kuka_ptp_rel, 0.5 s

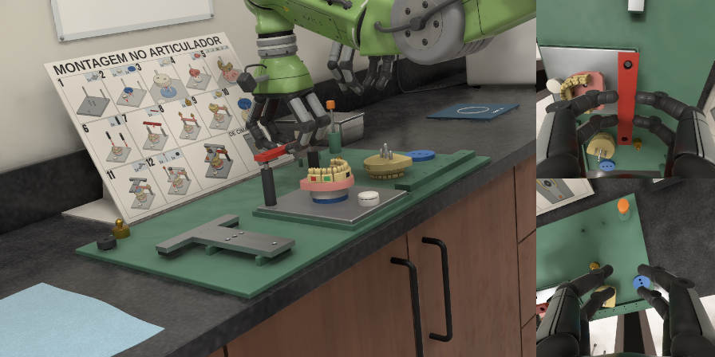R joints -9 8 70 31 126 140 -121, 574 -117 148, 0 0 -100, -24 -97 0, 33, tips 19 -24 147, 18 25 146, -18 25 146, -18 -25 146. L joints -6 -6 64 50 126 140 -46, 527 149 89, 0 0 -100, 100 4 0, 19, tips 18 18 130, 18 -16 129, -18 -17 130, -18 17 130. Torso joints 813. Base. Camera -199 929 327, 68 -68 -25, -72 -68 -13

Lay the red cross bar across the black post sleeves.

R: PTP_REL {A1 0.00, A2 0.06, A3 -0.05, A4 -0.02, A5 0.02, A6 -0.02, A7 0.01}
L: PTP_REL {A1 -0.06, A2 0.32, A3 -1.89, A4 0.65, A5 1.29, A6 -1.76, A7 1.36}
L: GRIP(3.8)
